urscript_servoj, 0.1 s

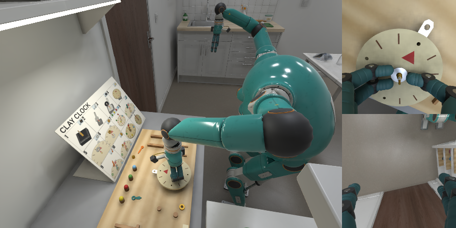R joints 7 107 47 96 -70 114 112, 386 -471 263, 0 0 -100, 0 100 0, 126, tips 0 -75 146, 12 74 147, -12 74 147. L joints 64 121 -58 120 -74 63 -32, 360 464 42, -1 0 -100, 60 -80 0, 18, tips 0 19 130, 12 -16 130, -12 -15 131. Torso joints 386. Base. Camera 208 841 645, 30 -73 -61, -93 -36 -3
servoj([0.1252, 1.8654, 0.8190, 1.6804, -1.2293, 1.9884, 1.9516]) # right
rq_move(0) # right
set_thumb([0.000, -0.075, 0.146]) # right
set_index([0.012, 0.074, 0.147]) # right
set_middle([-0.012, 0.074, 0.147]) # right
servoj([1.1199, 2.1042, -1.0139, 2.0978, -1.2974, 1.0996, -0.5546]) # left
rq_move(220) # left
set_thumb([0.000, 0.019, 0.130]) # left
set_index([0.012, -0.016, 0.130]) # left
set_middle([-0.012, -0.015, 0.131]) # left
set_torso([0.386])
set_base([0.000, 0.000, 0.0000])

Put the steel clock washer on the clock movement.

servoj([1.1186, 2.1032, -1.0147, 2.0985, -1.2999, 1.0976, -0.5534]) # left
rq_move(226) # left
set_thumb([0.000, 0.018, 0.130]) # left
set_index([0.012, -0.015, 0.130]) # left
set_middle([-0.012, -0.014, 0.131]) # left
